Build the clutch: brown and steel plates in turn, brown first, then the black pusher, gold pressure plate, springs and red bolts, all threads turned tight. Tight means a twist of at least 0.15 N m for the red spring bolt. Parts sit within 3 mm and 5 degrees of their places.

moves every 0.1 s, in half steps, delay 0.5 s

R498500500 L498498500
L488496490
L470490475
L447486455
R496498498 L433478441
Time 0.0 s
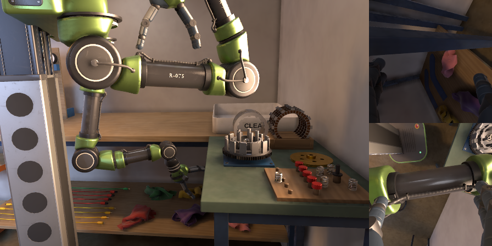C512 R491485428500600500596500526126t500425646i512574647m488574647e536510442 L515635547581554522448584486126t500575645i512426647m488426647e396588514

L429478437
L435480443
L453486459
L474492478
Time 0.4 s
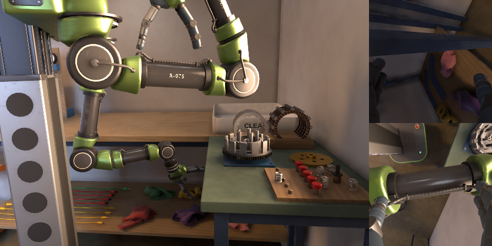C512 R491485428500600500596500526126t500425646i512574647m488574647e535510442 L512634544581554522448584486126t500575645i512426647m488426647e394588514

hold
hold
hold
hold
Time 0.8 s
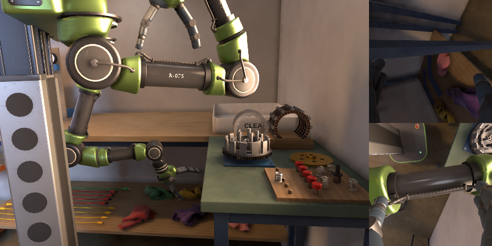C512 R491485428500600500596500526126t500425646i512574647m488574647e536510442 L501631534581554522448584486126t500575645i512426647m488426647e380583516

R498498498 L500498500
R498492500e500494500 L500492500e502494500
R498484500e500486500 L500484500e502486500
R498476500e500476500 L498476500e500474500
R496468498e500470500 L498468500e500468500
R496460498e500462500 L498460498e500460500
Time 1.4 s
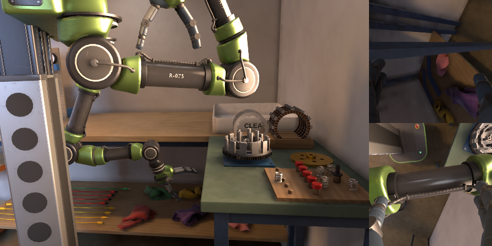C512 R491485428500600500596500526126t500425646i512574647m488574647e536510442 L499630532581554522448584486126t500575645i512426647m488426647e376582518

R498452498e500452500 L498450498e500454500
R498444500e500446500 L498444498e500450500
R498436500e502438500 L498436500e500450500
R498442500e500442500 L500442500e502450500
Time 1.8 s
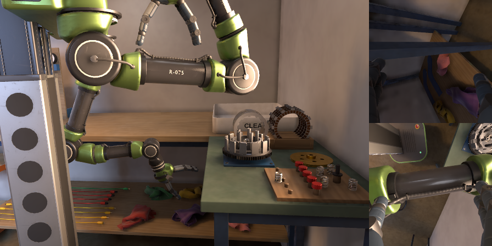C512 R491482428500600500596500526126t500425646i512574647m488574647e536508442 L499628533581554522448584486126t500575645i512426647m488426647e377579518

R498444498e500446500 L500444500e502450500
R498450498e500452500 L500450500e502450500
R498450498e500450500 L498448500e500450500
R498450500e500450500 L498448500e500450500
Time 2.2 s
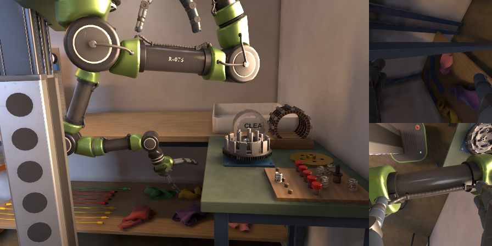C512 R491473428500600500596500526126t500425646i512574647m488574647e536500442 L499619532581554522448584486126t500575645i512426647m488426647e376572518

R496448500e500450500 L498446500e500450500
R496448500e500450500 L498450500e502450500
R496450498e500452500 L498452500e502450500
R498450498e500452500 L498450498e502450500
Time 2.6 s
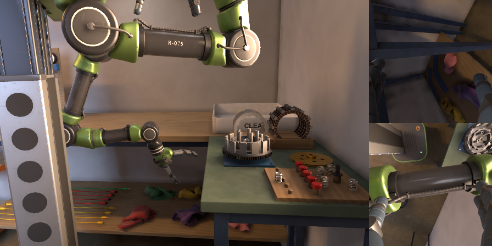C512 R491465428500600500596500526126t500425646i512574647m488574647e536489442 L499610532581554522448584486126t500575645i512426647m488426647e376563518

R498450498e500452500 L500448498e502450500
R498448500e500448500 L500446498e502450500
R498448500e500450500 L500448500e502450500
R498448500e500450500 L498448500e500450500
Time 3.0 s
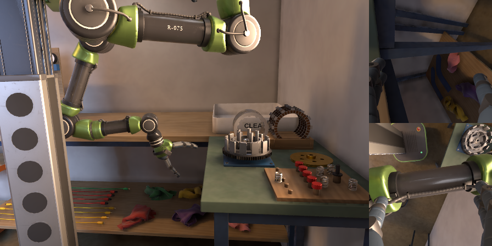C512 R491454428500600500596500526126t500425646i512574647m488574647e536480442 L499600533581554522448584486126t500575645i512426647m488426647e376554518

R498450500e500452500 L498450500e500450500
R498450498e500452500 L498450500e500450500
R496452498e500454500 L498450500e500450500
R496448498e500450500 L498448500e500450500
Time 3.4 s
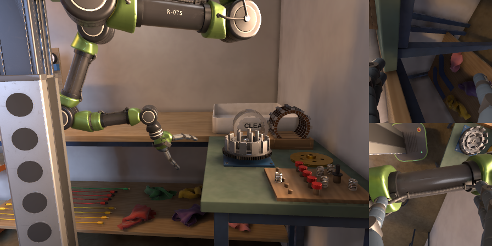C512 R491446428500600500596500526126t500425646i512574647m488574647e536472442 L499591532581554522448584486126t500575645i512426647m488426647e376545518

R496448500e500450500 L498448498e500450500
R498448500e500450500 L498448498e502450500
R498448500e500450500 L498448500e502450500
R498450498e500452500 L498450500e502450500
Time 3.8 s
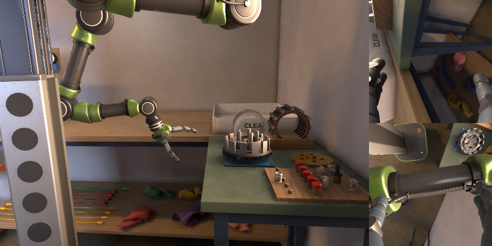C512 R491437428500600500596500526126t500425646i512574647m488574647e536463442 L499582532581554522448584486126t500575645i512426647m488426647e376536518

R498448498e500450500 L498448500e502450500
R496452498e500452500 L498450498e502450500
R496450500e500452500 L498448500e502450500
R496450500e500452500 L498450500e502450500
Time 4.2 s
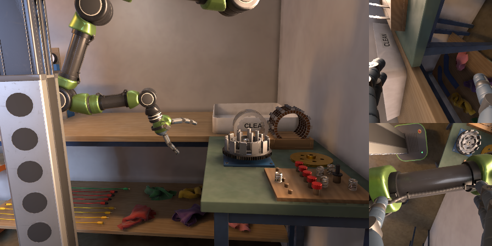C512 R491428428500600500596500526126t500425646i512574647m488574647e536454442 L499573532581554522448584486126t500575645i512426647m488426647e376527518

R498450500e500452500 L498450500e502450500
R498448498e500450500 L500448498e502450500
R498448498e500450498 L500448498e502450500
R498448498e500450500 L500448500e502450500
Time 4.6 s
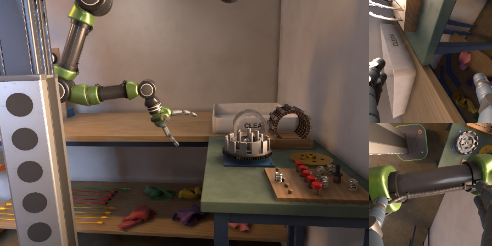C512 R491419428500600500596500526126t500425646i512574647m488574647e536445442 L499565532581554522448584486126t500575645i512426647m488426647e376518518

R496450498e500450500 L498448500e500450500
R496448500e500450500 L498448500e500450500
R496448500e500450500 L498448498e500450500
R498450500e500452500 L498452498e500450500
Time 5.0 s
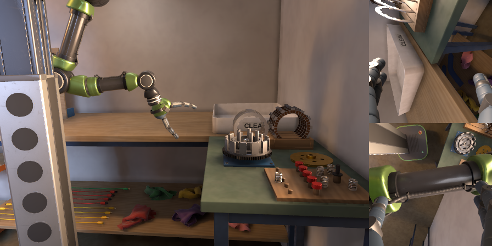C512 R491410428500600500596500526126t500425646i512574647m488574647e536436442 L499556532581554522448584486126t500575645i512426647m488426647e376509518

R498458498e498460498 L498456500e500450500
R498466498e498468498 L498464500e502454500
R496474498e498476500 L498472500e502466500
R496482498 L498482498e502480500
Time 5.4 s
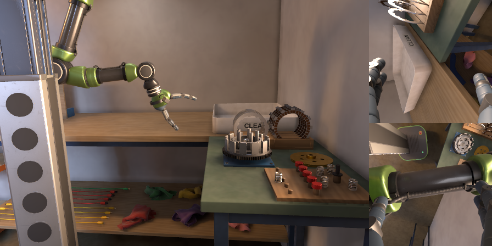C512 R491401428500600500596500526126t500425646i512574647m488574647e536427442 L499547532581554522448584486126t500575645i512426647m488426647e376501518

hold
L498496500
L498498500
hold
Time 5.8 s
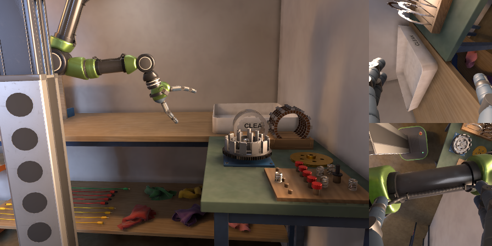C512 R491394428500600500596500526126t500425646i512574647m488574647e536420442 L499539532581554522448584486126t500575645i512426647m488426647e376492518

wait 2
R496498500500500502500
R492500502500500506500
R486500504498500514500
R478500504498500522500
R472500509499502530500
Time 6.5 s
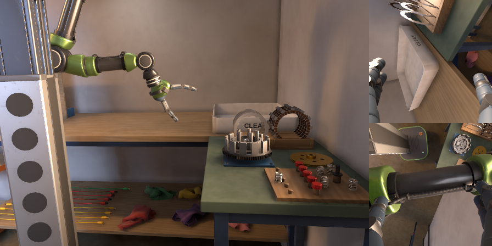C512 R491393428500600500596500526126t500425646i512574647m488574647e536417441 L499538532581554522448584486126t500575645i512426647m488426647e376489518

R466498511499504538500
R462494515497504546500
R458490517497504554500
R458486523499506560500
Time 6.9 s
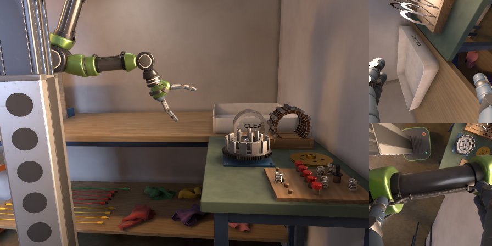C512 R490393429495600499596505526126t500425646i512574647m488574647e535419442 L499538532581554522448584486126t500575645i512426647m488426647e376489518

R461482527501510564500
R465478533501514566500
R469476537503516568500
R477476540505520570500
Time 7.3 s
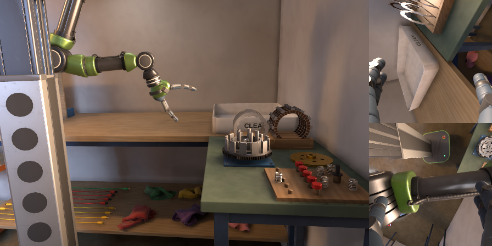C512 R485392430475597499594524525126t500425646i512574647m488574647e534426442 L499538532581554522448584486126t500575645i512426647m488426647e376489518

R485476542507524572500
R495474546509528574500
R507474550509532574500
R521474554509538574500
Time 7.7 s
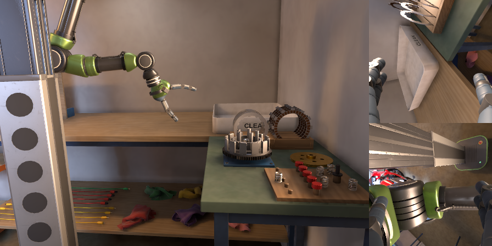C512 R477389436437578501577561519126t500425646i512574647m488574647e530440440 L499538532581554522448584486126t500575645i512426647m488426647e376489518

R537478555509542576500
R551482555511546576500
R567490551511550578500
R583498546511554576500
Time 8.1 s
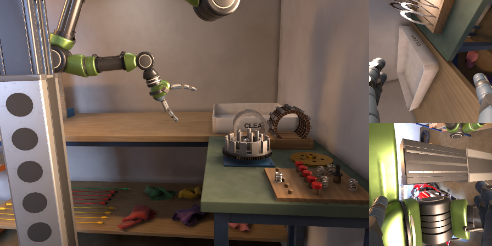C512 R474383444411543515545588514126t500425646i512574647m488574647e521457436 L499538532581554522448584486126t500575645i512426647m488426647e376489518

R599512540509556576500
R611526534507560574500
R621544528505564574500
R632562523501568574500
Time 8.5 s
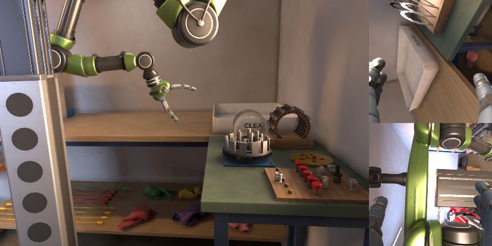C512 R481379455408499540505599513126t500425646i512574647m488574647e506475429 L499538532581554522448584486126t500575645i512426647m488426647e376489518

R646584521499576576500
R658612523493582578500
R661642529483586576500
R651666535473584571500
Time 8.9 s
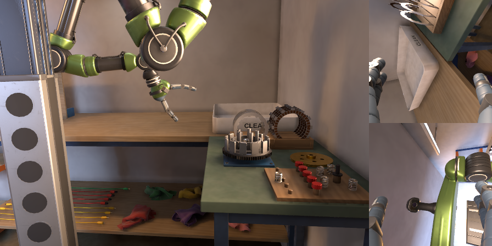C512 R500380463437459566466591524126t500425646i512574647m488574647e485490421 L499538532581554522448584486126t500575645i512426647m488426647e376489518

R629682538461580565500
R603694536453572559500
R577698529445566553500
R550698519441558547500
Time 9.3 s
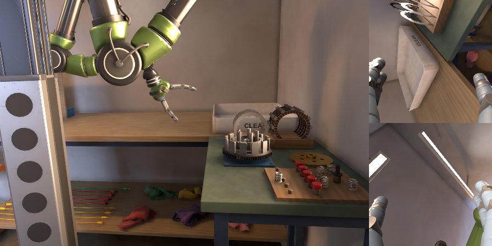C512 R528396467496444583444569545126t500425646i512574647m488574647e461497416 L499538532581554522448584486126t500575645i512426647m488426647e377489518

R526690506439552543500
R506678494439544539500
R490660484439540535500
R480644476441534531500
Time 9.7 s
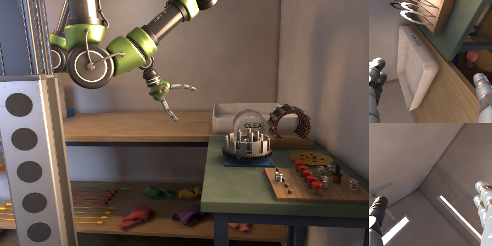C512 R552428473553473580443559558126t500425646i512574647m488574647e445498413 L499538532581554522448584486126t500575645i512426647m488426647e377489518

R471624469445530527500
R469606465450526525500
R467588465456522521500
R469572467462518517500
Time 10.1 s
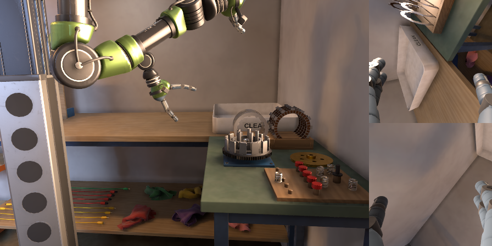C512 R557462473577516561445565552126t500425646i512574647m488574647e437498408 L499538532581554522448584486126t500575645i512426647m488426647e377489518

R471556471468514513500
R478540476476510510500
R484526482482508508500
R490516490
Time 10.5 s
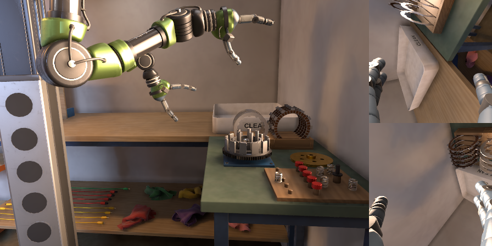C512 R553485467581546536442571540126t500425646i512574647m488574647e433497403 L499538532581554522448584486126t500575645i512426647m488426647e377489518

hold
hold
R498498500500500500500
hold
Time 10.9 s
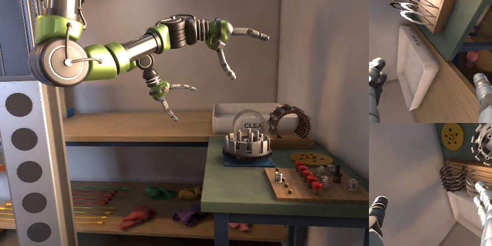C512 R548495462580557520440573531126t500425646i512574647m488574647e432496400 L499538532581554522448584486126t500575645i512426647m488426647e377489518

hold
hold
hold
R498498498
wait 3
R478524516482486504500 L528498513518518516500t500494500i500506500m500506500
R459550533464474509500 L561496527537538533500t500488500i500512500m500512500
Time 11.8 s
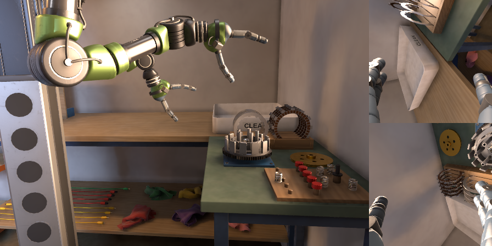C512 R547496461579559517439573530126t500425646i512574647m488574647e432496399 L499538532581554522448584486126t500575645i512426647m488426647e377489518

R441580545450466517500 L591486540551560551500t500488500i500512500m500512500
R439594543450468525500 L603476540555572563500t500489500i500511500m500511500
R439606537457480541500 L603464530555584569500t500489500i500511500m500511500
R437610529465494555500 L598456510551592571500t500489500i500511500m500511500
R428604525473512571500 L586456488545600569500t500489500i500511500m500511500
R418590526482526582500 L571462471541602563500t500489500i500511500m500511500
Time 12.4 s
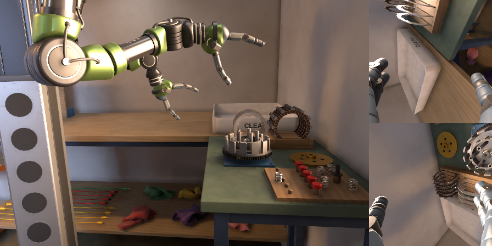C512 R544500463576562517436574519126t500425646i512574647m488574647e431496398 L503538534579558520441581499120t500569646i512432647m488432647e383492518

R409562528488534584500 L555474461537596553500t500489500i500511500m500511500
R409536528491534578500 L539484461531584541500t500489500i500511500m500511500
R434514519493524554500 L522492474518554526500t500489500i500512500m500512500
R464502511 L508496486508526512500t500488500i500512500m500512500
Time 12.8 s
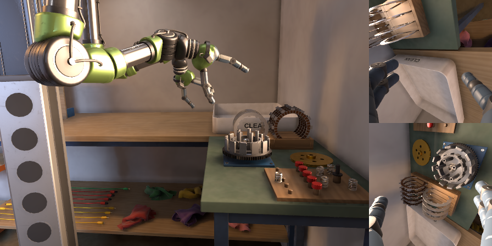C512 R535515469563577509423564492126t500425646i512574647m488574647e434496397 L518534539562578510428551547095t500557646i512445647m488445647e416498520

R488498502 Lt500488500i500512500m500512500
Lt500487500i500513500m500513500
Li500509500m500509500
Lt500492497i500506498m500506498
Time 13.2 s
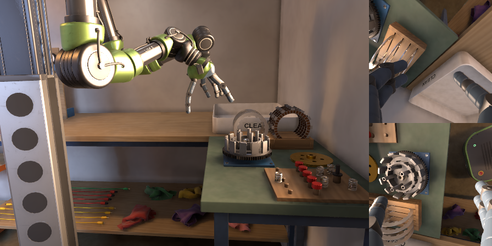C512 R518532474516598492401516502126t500425646i512574647m488574647e444498410 L531529534530595504464508593065t500542646i512459647m488459647e437496519

Lt500496500i500504500m500504500
Lt500493498i500506499m500506499
Lt500485495i500512497m500512497
Lt500499500i500501500m500501500
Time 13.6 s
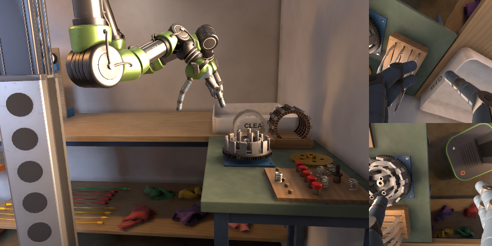C512 R513532476503599489400504507126t500425646i512574647m488574647e447498414 L532528532526597504474503597037t500527646i512473647m488473647e439496518

Lt500505502 B504501495
B513504482
B526507466
B538509451
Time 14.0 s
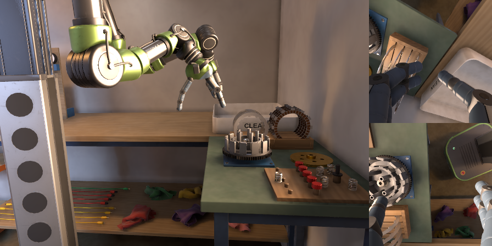C512 R513532476503599489400504507126t500425646i512574647m488574647e447498414 L532528532526597504474503597022t500519645i512481646m488481646e439496519

B547510440
R510504503500500502500 B552511433
B554512431
B552511433
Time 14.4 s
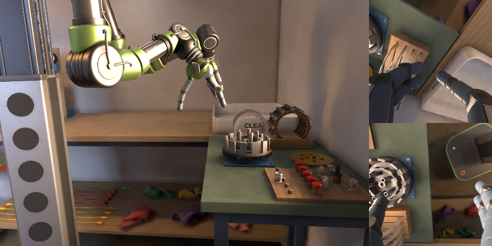C512 R514532474503599490401504509126t500425646i512574647m488574647e448498414 L534528531526596503476503597019t500518645i512483646m488483646e442496519

B546510439
B537508449
B527506463
B515504480
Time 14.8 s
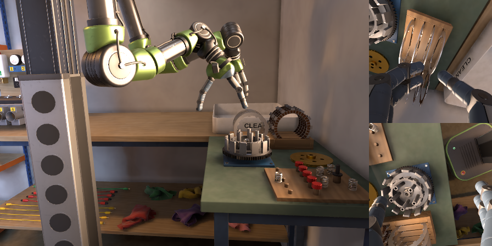C512 R533532466501599489403504526126t500425646i512574647m488574647e456498417 L562528519526597499492503600020t500519645i512482646m488482646e468496522

hold
hold
hold
hold
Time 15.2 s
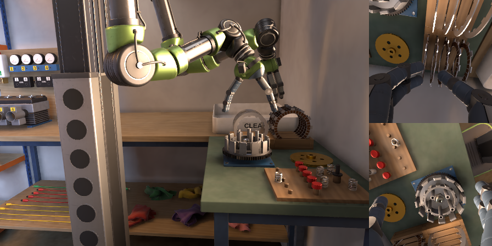C512 R550532454499599489409503542126t500425646i512574647m488574647e465498419 L588529500525597494510503599021t500519645i512482646m488482646e495496520

hold
hold
hold
hold
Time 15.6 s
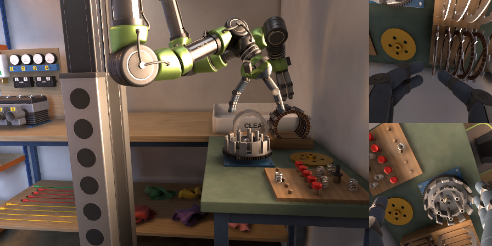C512 R553532451499599489411503545126t500425646i512574647m488574647e467498419 L592528496525597494514503599021t500519645i512482646m488482646e500496519

hold
hold
hold
hold
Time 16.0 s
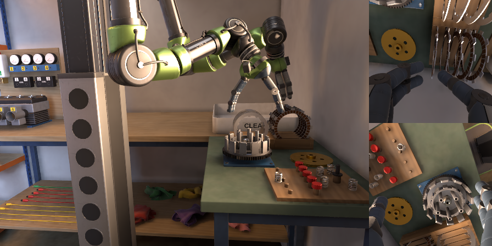C512 R553532451499599489411503545126t500425646i512574647m488574647e467498419 L592529496525597494513503599021t500519645i512482646m488482646e501496519

E508508
E528530
E552555
E565568
